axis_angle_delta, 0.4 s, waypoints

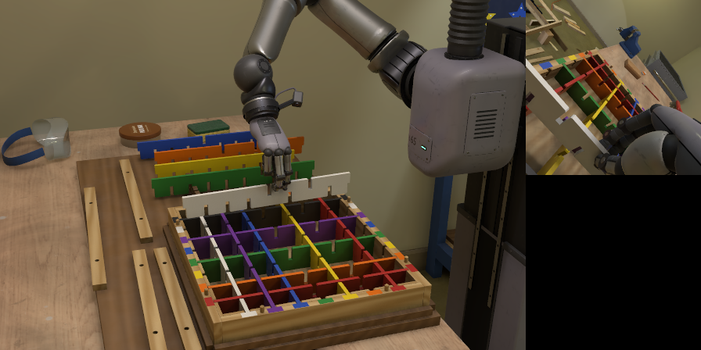R 407 27 127, -1 7 -100, -1 100 7, 1, tips 12 33 104, 20 46 105, 5 47 105, -8 29 52. Base. Camera 753 1100 636, -26 -88 -40, -96 28 0

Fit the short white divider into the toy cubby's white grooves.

position: 0.1 0.4 -1.3; rotation: 0.34 -0.70 -0.63 1.7; gripper: 0.0; thumb: 0.2 1.9 -0.9; index: -0.2 -1.0 -0.4; middle: -0.1 -0.9 -0.4; ring: 0.0 0.0 0.0
base: 0.0 0.0 0.0
